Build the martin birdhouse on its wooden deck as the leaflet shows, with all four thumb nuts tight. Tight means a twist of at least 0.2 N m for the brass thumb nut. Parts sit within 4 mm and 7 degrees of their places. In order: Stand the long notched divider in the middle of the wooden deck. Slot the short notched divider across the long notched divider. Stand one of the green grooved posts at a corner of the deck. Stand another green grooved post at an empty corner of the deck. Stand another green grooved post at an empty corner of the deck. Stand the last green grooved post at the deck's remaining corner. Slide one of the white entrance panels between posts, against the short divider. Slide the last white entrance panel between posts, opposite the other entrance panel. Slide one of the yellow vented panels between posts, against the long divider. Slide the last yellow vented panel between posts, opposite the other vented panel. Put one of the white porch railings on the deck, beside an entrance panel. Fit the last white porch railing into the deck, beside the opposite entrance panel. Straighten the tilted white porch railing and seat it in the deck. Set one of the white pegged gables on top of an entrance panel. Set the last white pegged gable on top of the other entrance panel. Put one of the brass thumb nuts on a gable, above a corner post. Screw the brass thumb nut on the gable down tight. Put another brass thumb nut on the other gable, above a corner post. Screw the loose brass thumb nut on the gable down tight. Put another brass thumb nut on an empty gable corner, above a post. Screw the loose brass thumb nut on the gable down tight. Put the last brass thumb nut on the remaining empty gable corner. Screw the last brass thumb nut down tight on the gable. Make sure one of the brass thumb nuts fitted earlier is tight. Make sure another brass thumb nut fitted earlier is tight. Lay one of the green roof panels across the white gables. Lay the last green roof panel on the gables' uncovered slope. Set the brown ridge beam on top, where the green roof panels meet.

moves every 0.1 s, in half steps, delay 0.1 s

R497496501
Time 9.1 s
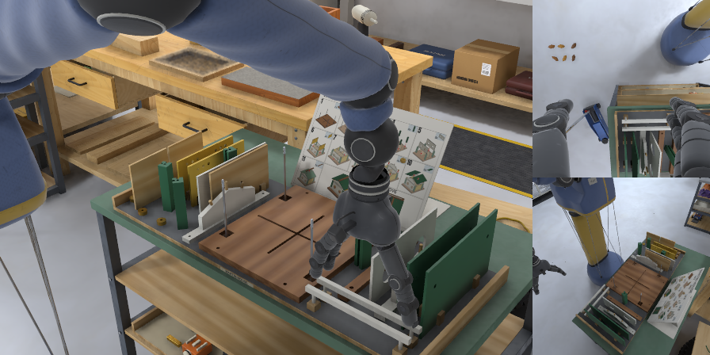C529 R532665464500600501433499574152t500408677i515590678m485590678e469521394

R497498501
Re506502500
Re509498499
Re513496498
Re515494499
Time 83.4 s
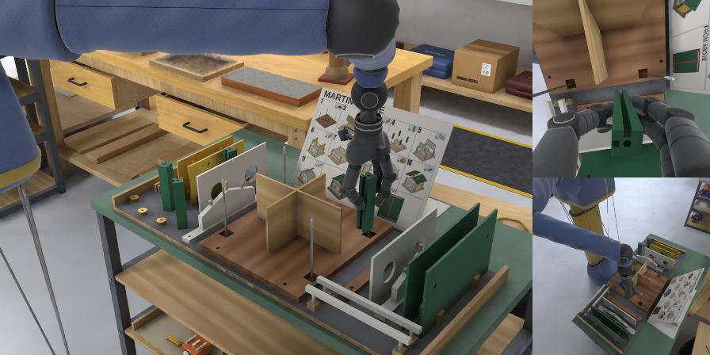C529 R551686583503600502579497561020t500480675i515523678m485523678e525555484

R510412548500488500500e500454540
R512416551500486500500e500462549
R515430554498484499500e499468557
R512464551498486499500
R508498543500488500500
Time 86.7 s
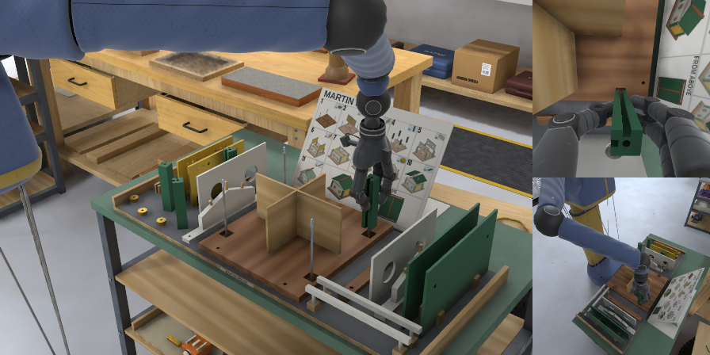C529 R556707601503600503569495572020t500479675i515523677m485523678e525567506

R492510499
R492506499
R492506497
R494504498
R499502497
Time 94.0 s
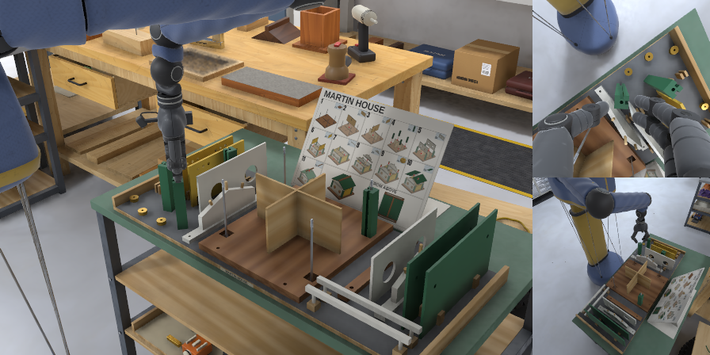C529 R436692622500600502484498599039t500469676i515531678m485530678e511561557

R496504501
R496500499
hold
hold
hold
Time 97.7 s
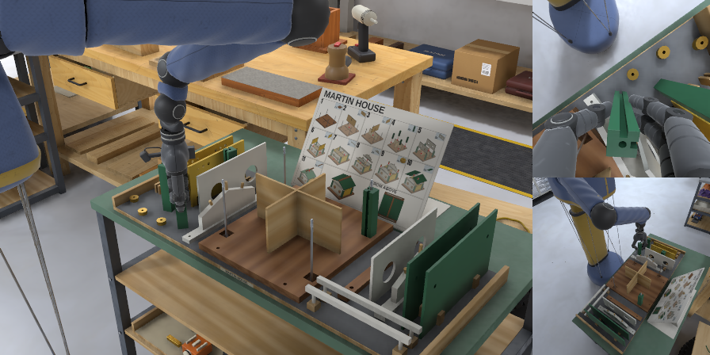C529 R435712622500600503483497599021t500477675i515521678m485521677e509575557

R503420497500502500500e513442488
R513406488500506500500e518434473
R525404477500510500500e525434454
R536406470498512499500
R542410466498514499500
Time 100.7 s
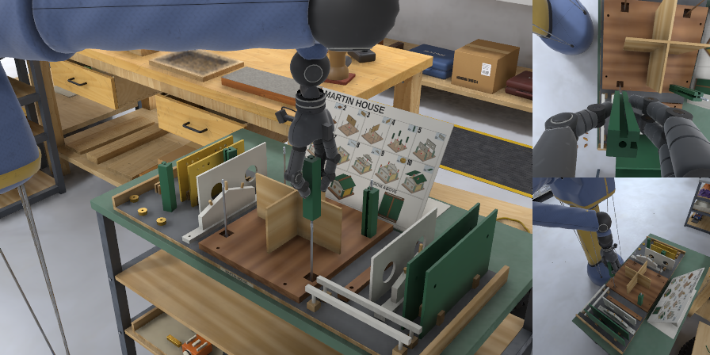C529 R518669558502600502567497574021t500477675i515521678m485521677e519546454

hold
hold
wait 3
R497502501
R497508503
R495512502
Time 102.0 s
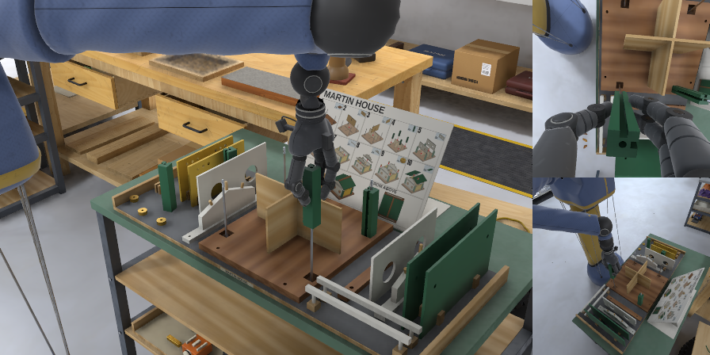C529 R518676559501600502567498575021t500477675i515521678m485521677e520549457

R498558499502496501500
R496568499
R496572501
R496574501e504534518
R496574499
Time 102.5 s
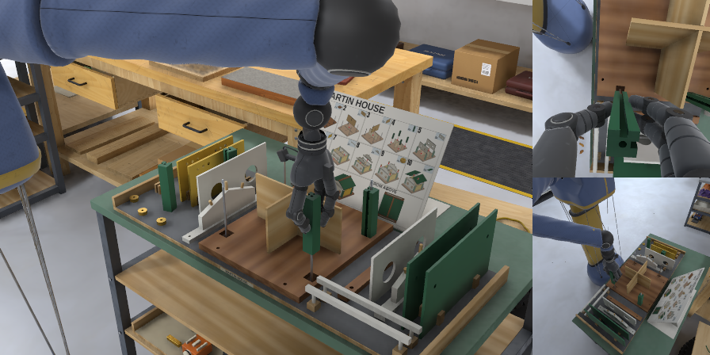C529 R518696559500600502565498576021t500477675i515521678m485521677e522558461

R498570499
R496552499
R496530499
R497516503
R496510505
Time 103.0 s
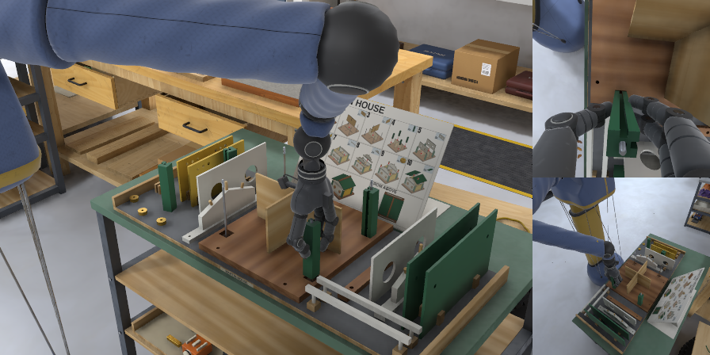C529 R518709559501600503565498576021t500477675i515521678m485521677e522565465

R496504505
R497500503
R496498499
R496500494
R496500492e499498496
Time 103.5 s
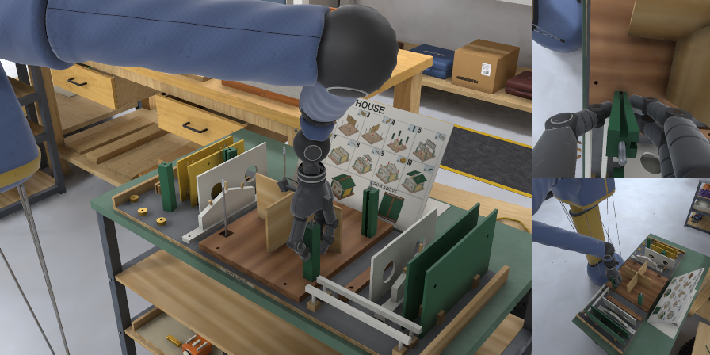C529 R518710559501600503565497576021t500477675i515521678m485521677e522565465

R496500492
R498500493
R498500495
R496500499
R497500503
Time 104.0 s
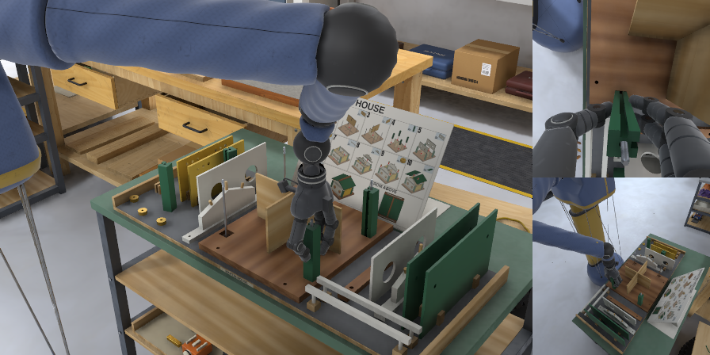C529 R518711559501600503565497576021t500477675i515521678m485521677e522565464

R495498507
R497496509
R497496508
hold
R497498501
R497500497
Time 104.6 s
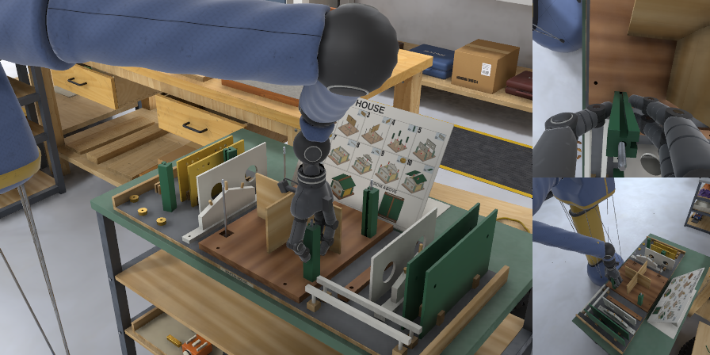C529 R518711559501600503565497576021t500477675i515521678m485521677e522565466

hold
hold
hold
hold
hold
R498502499
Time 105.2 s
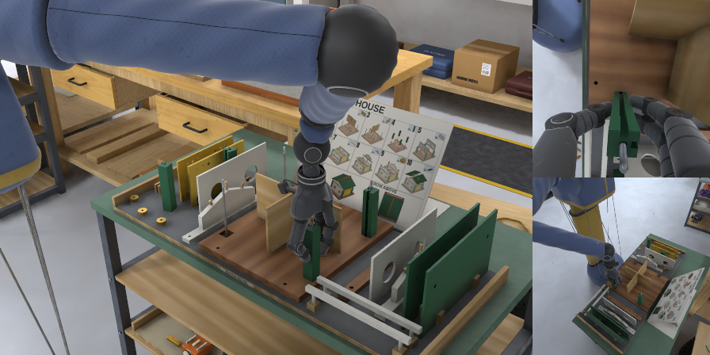C529 R518712559501600503565497576021t500477675i515521678m485521677e522565465

R498508499
R497506501
R497502501
hold
hold
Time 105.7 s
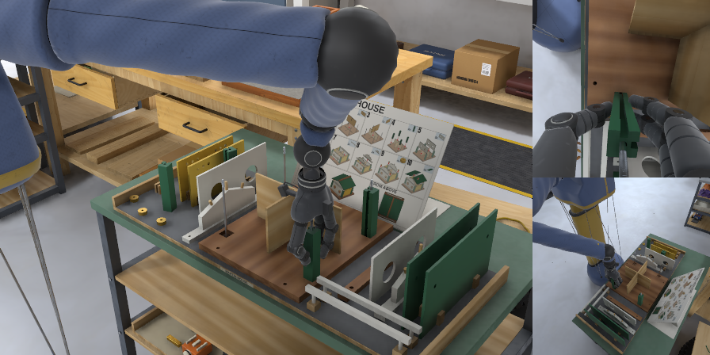C529 R518713559501600503565497576021t500477675i515521678m485521677e522566466

hold
Rt500526488i500476490m500478491
Rt500521491i500480492m500482493
Rt500515495i500486495m500487496
Rt500505499i500495499m500496499
Rt500499500i500501500m500501500
Rt500498500i500502500m500502500
Rt500497500i500503500m500503500
Ri500503500m500503500
Ri500503500
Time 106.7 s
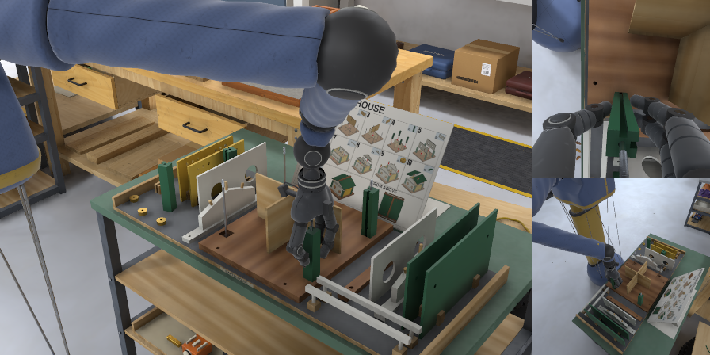C529 R518714559501600503565497576029t500473676i515525678m485524678e522566466

Ri500504500m500503500
Rt500499500m500503500
Rt500498500
Rt500496500i500503500m500504500
R497494501
R497488501
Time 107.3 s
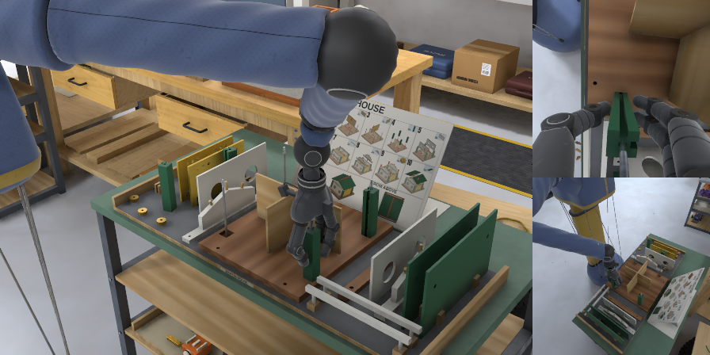C529 R518713559501600503565497576037t500469676i515530678m485529678e522566466

R496468501
R496442499e498472482
R498412499500498500500e497456473
R494394504500496500500t500499501e496454475
R472402524499486502500e500458500
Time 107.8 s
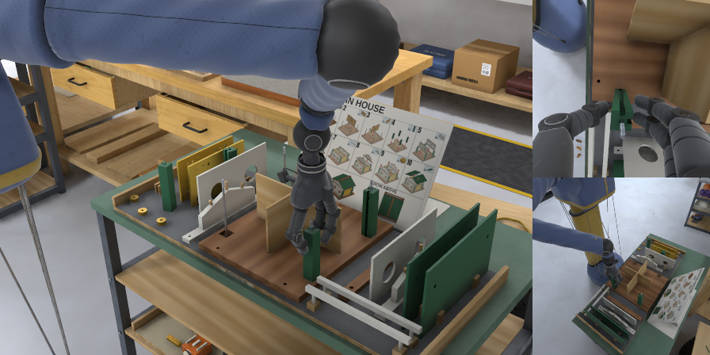C529 R518698559501600504564496576039t500469676i515530678m485530678e521557460

R447420547497472501500
R429446564498462499500
R420466576498456499500e515484584
R416474576498452499500e514482592
R414472575500452500500e509484594
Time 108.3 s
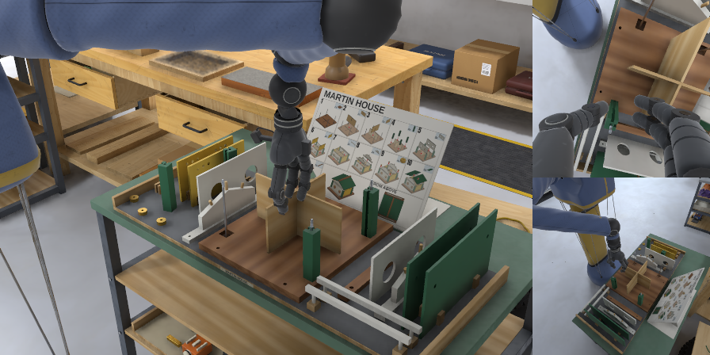C529 R501682574500600504537497593040t500468677i515530678m485530678e524550478

R414474575499454502500e506488596
R414476575499454502500e503490599
R414478575500452500500e498490601
R416480576500452500500e492490607
R416484576500454500500e490492605
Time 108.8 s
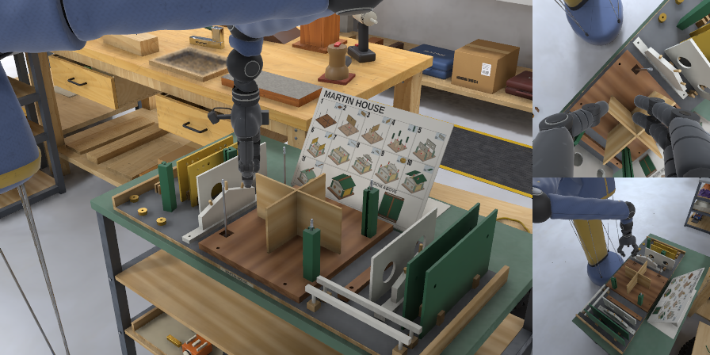C529 R478676595499600503492497600040t500468677i515530678m485530678e524546509

R416490576502454501500e483494607
R416498576502454501500e480498605
R414506574500454500500e475508606
R416512576500452500500e467516611
R416524576500452500500e464522608
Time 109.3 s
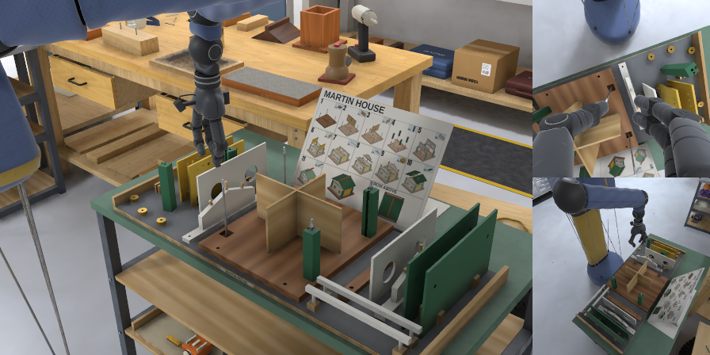C529 R455676616498600502449498586040t500468677i515530678m485530678e517546541

R416528576502454501500e459522604
R416532574503454499500e452522604
R416534574503454499500e447528602
R418536570502456501500e446530593
R436534556502466501500e453526572
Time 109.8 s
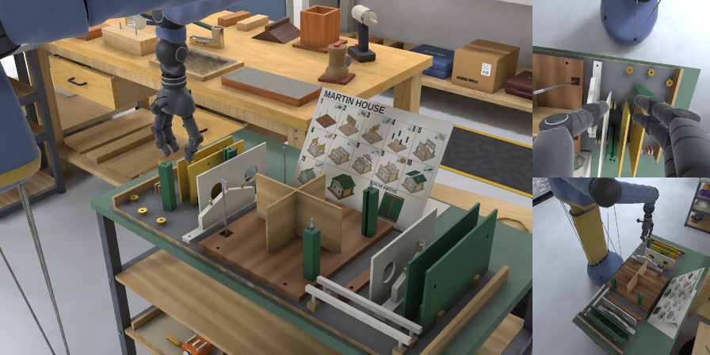C529 R432685637498600501417498555040t500468677i515530678m485530678e502552572

R457530538503476499500e468522548
R476522519503488499500
R489516507502496501500
R494514500
R498504499
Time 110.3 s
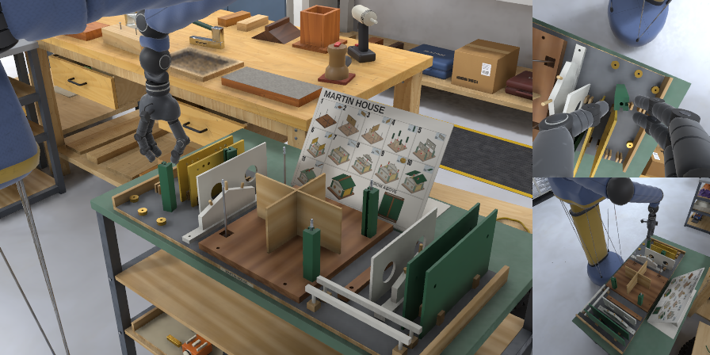C529 R424693644498600501409498542040t500468677i515530678m485530678e497556579

hold
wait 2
R497498501
hold
hold
R498506499
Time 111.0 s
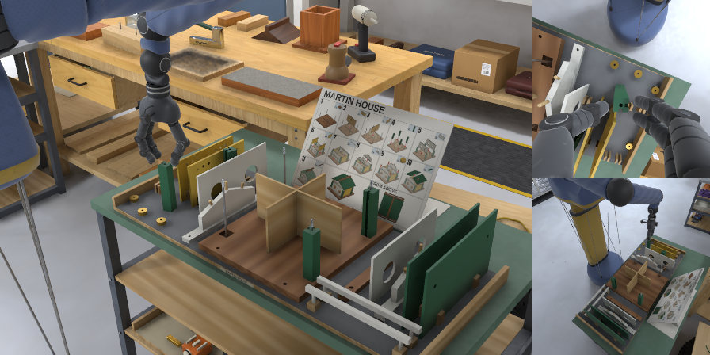C529 R424693645498600501409497542040t500468677i515530678m485530678e497557579

R498518499
R497532501
R497542501501500498500
R496546499
R496546501e494534504
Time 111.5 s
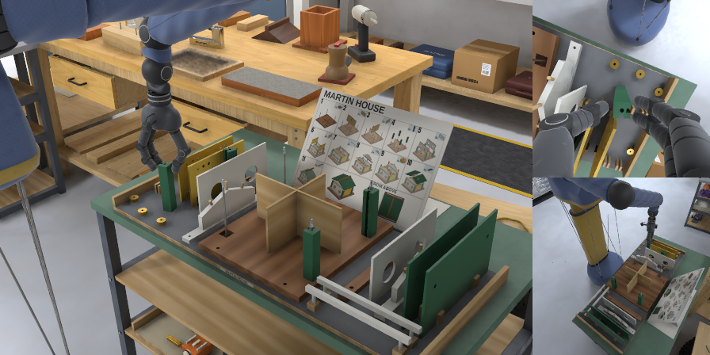C529 R424702645498600501409498541040t500468677i515530678m485530678e496564580

R497548501e494530504
R497546497
R498534499
R498522499
hold
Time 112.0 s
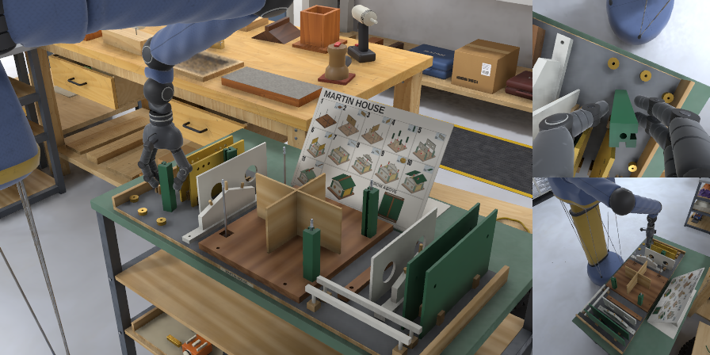C529 R424714645498600501409498542040t500468677i515530678m485530678e494571581

hold
R497498501
Rt500505500i500495500m500496500
Rt500506500
Rt500506500i500495500m500496500
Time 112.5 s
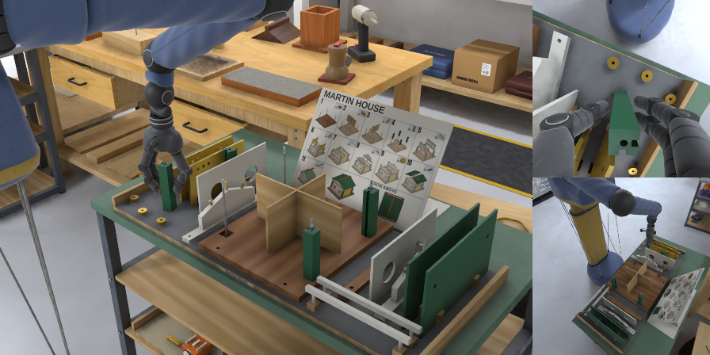C529 R424714645498600501409498542034t500471677i515527678m485528678e494572581

Rt500506500i500495500m500496500
Rt500506500i500495500m500496500
Rt500506500i500495500m500496500
Rt500501499i500500499m500496500
Rt500507497i500494498m500496499
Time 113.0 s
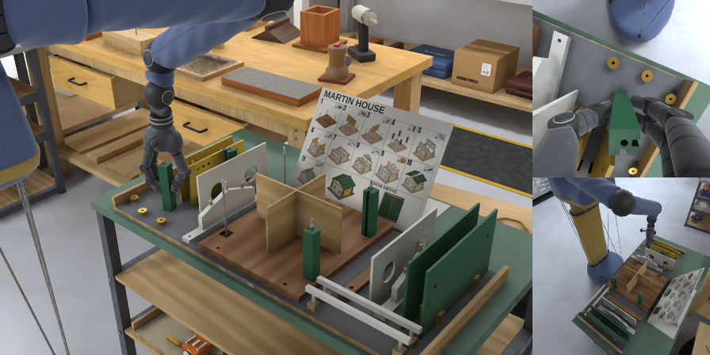C529 R424714645498600501409498542025t500476678i515524679m485524678e494571581

Rt500519491i500485494m500487495
Rt500531486i500476491m500479492
Rt500532484i500474490m500476490
Rt500531485
hold
hold
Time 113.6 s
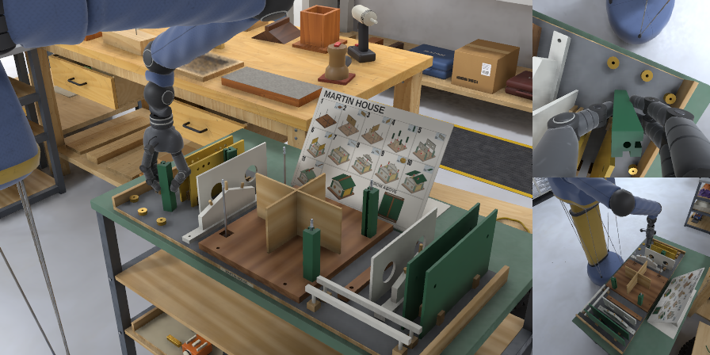C529 R424714645498600501409498542021t500479676i515522678m485523678e494572581

R496484499
R498468499
R499442502500498500500
R502420501500494500500e512444491
R513404500498486499500
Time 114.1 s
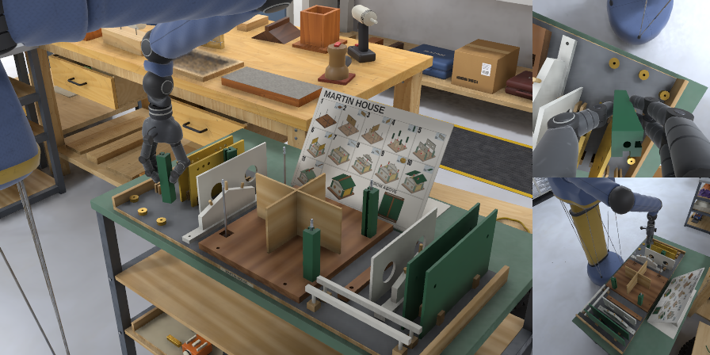C529 R425703645498600502408498540021t500479676i515522678m485523678e496563580

R521402501498476499500e514418484
R527408503499470502500e514424478
R531420503497466501500e512430477
R534438501498464499500
R533454503500464500500
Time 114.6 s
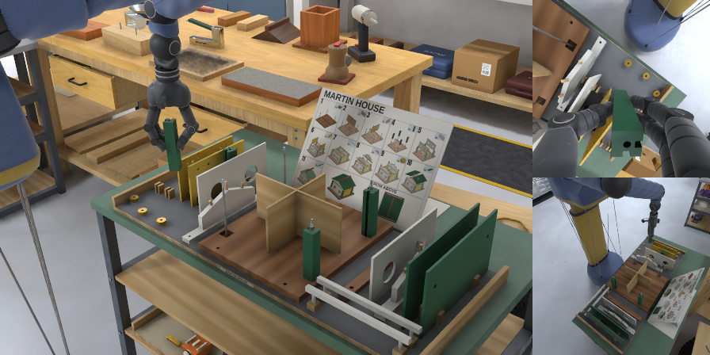C529 R433680645498600501401498512021t500479676i515522678m485523678e500543574

R533468503500464500500
R534474501498464499500
R533478503498464499500
R533482503500464500500e505472487
R533486503500464500500e504474489
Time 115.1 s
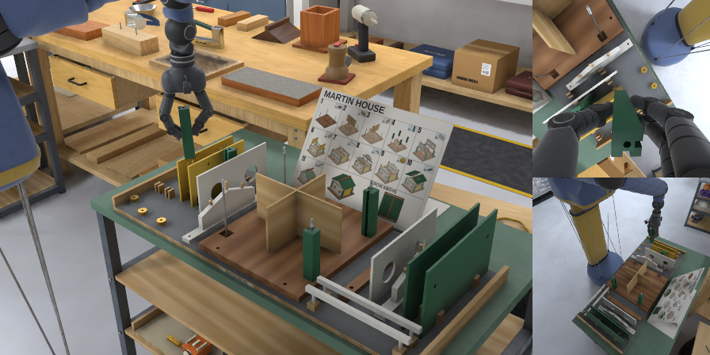C529 R443674645498600500403498477021t500479676i515522678m485523678e501534570

R532490501500464500500e504480489
R534492501501464498500
R534490501501464498500
R534490501500464500500
R534492501500464500500
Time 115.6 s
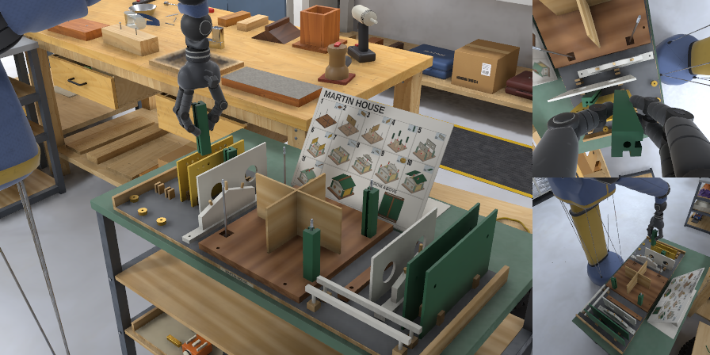C529 R453672646498600499417498445021t500479676i515522678m485523678e502528567

R534492501501464498500
R533490503501464498500e497480497
R531490503500462500500e498480495
R532492501500462500500e500486494
R534492501500464500500e500486494
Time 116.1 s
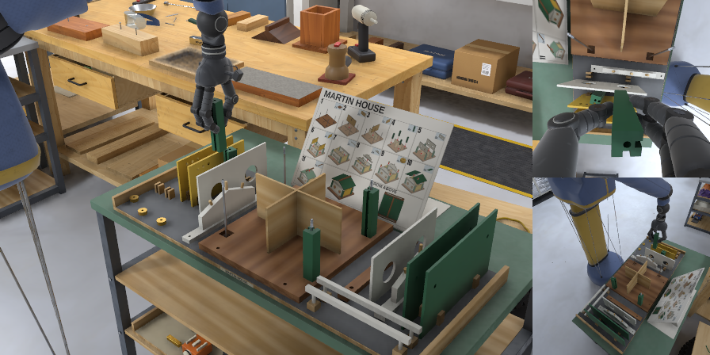C529 R463670646499600498442498419021t500479676i515522678m485523678e502523565

R533490503501464498500t500529486m500475490e496484499
R532492501501464498500e503496492
R534490501500464500500e515516482
R534490501500464500500e514514484
R534490501501464498500e508504488
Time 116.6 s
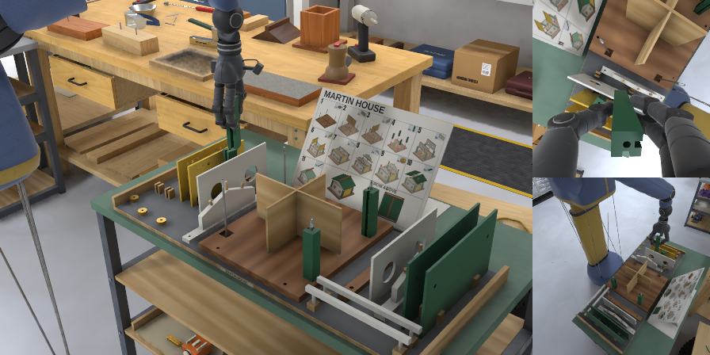C529 R473668647499600498473498404021t500479676i515522678m485523678e503522562

R534492501501464498500e511514487
R533492503500464500500e511516487
R533492503500464500500e505502493
R532492501501464498500e502496494
R532490501501464498500e511514487
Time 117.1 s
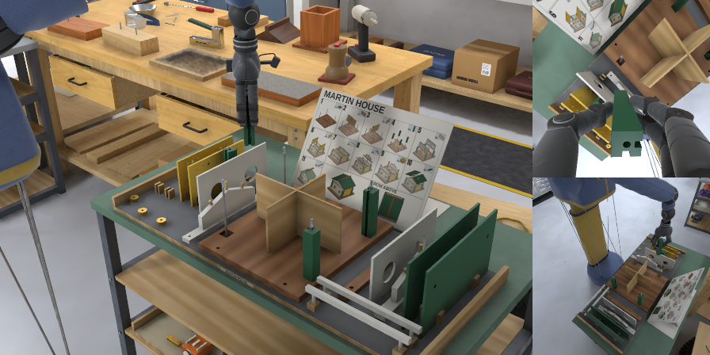C529 R483666647501600498508498400021t500479676i515522678m485523678e505522558

R532490501500464500500e514522486
R534492501500464500500e505504493
R534492501501464498500e498494499
R531490503501462498500e508512490
R531490503500462500500e514522486
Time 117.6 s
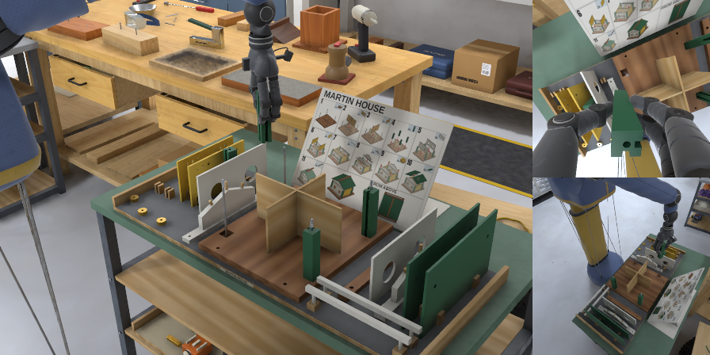C529 R493664648502600498543498410021t500479676i515522678m485523678e507523555

R534496499500464500500e506512496
R534500501501464498500
R531506503501466498500e505516498
R527510501501468498500e510532495
R519514500500478500500e506528500
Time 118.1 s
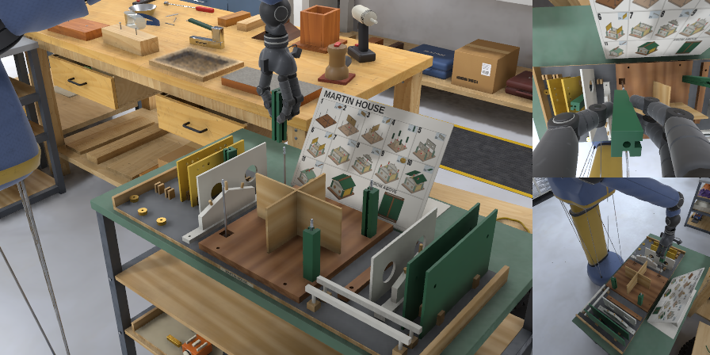C529 R503666648502600499571498429021t500479676i515522678m485523678e509526553

R508512501500490500500e502520505
R500510500
hold
R496498501
hold
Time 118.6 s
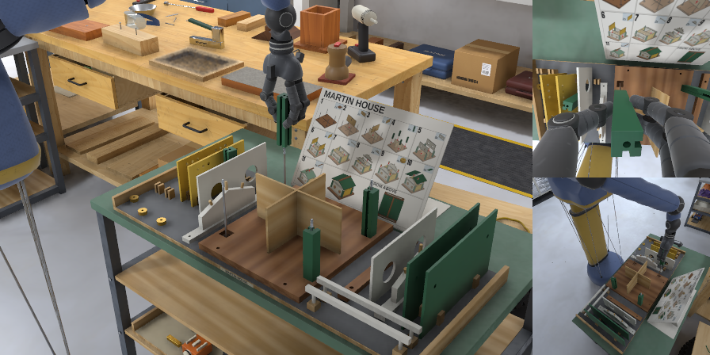C529 R504669648502600499574498432021t500479676i515522678m485523678e510528553

hold
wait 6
R496502501497502497500
R496508501495504496500
R495510502
R497512501498502499500
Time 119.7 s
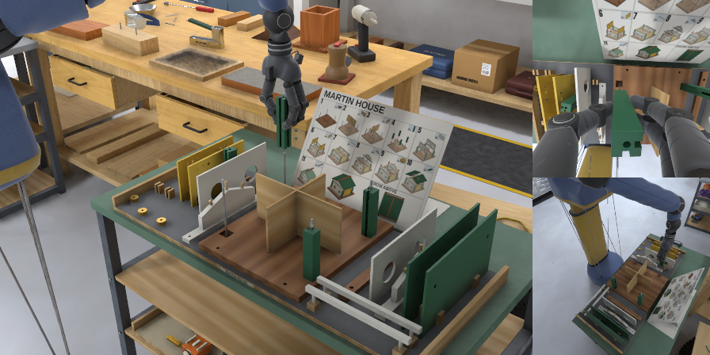C529 R504670649504600497572495431021t500479676i515522678m485523678e508530556

R496516499498500499500t500529487m500475489
R496524499
R496536499
R496546499
R497556501
